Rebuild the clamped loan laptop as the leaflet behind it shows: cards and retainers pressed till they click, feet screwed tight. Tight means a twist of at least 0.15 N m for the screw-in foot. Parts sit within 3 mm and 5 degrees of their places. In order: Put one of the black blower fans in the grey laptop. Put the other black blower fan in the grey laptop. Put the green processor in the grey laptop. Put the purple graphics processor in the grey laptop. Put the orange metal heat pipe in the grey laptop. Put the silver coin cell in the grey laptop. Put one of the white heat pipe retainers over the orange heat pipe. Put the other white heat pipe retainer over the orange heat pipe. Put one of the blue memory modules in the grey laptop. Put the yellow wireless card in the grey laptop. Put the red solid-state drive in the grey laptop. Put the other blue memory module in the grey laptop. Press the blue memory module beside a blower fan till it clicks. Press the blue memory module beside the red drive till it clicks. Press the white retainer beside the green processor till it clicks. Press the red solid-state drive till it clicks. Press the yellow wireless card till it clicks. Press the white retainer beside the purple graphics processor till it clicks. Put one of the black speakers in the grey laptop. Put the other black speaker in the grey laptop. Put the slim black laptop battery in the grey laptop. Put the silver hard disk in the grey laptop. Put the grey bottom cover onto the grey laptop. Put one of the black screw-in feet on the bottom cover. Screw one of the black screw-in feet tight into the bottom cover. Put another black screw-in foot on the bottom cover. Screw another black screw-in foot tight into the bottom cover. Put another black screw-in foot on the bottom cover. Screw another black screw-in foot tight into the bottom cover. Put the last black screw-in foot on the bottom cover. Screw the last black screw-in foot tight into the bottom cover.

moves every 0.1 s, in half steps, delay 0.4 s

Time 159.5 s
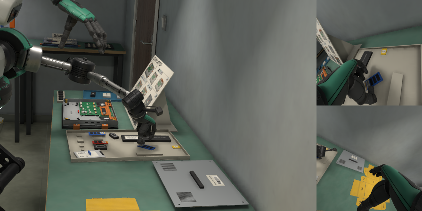C516 R449554576501600500600499493096t515488623i521606624m504606625r487607622l472604602e358529529 L502659671500600501453500412024t516480607i516426608m506457574r490460566l479461559e430602709

L500510500
L500504500
hold
hold
L500502500t501497500i500502501
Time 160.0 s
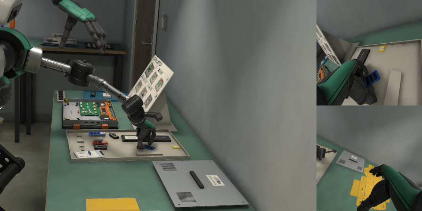C516 R450554576501600500600500493096t515488623i521606624m504606625r487607622l472604602e358529529 L502665671500600501452500412024t516480607i516426608m506457574r490460566l479461559e430604708

Lt501495500i500505501
hold
Lt501497499i501505500
Li500505500
Lt500498500i500505500
Lt500498500i501504500
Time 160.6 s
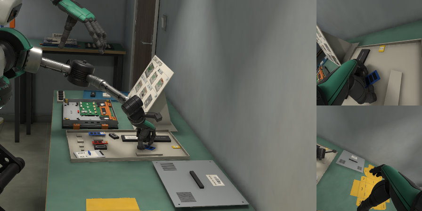C516 R449554576501600500600499493096t515488623i521606624m504606625r487607622l472604602e358529529 L502665671500600501452501412019t517477607i517429608m506457574r490460566l479461559e429604708

Lt499500500i500501500r500500499
Lt500498499i501503499m500500497r500500497l500500498
Ll501500497
Lt500496499i500504499m500500497r500500497
Lm500500497r500500497l501499497
Lm500500497r500500497
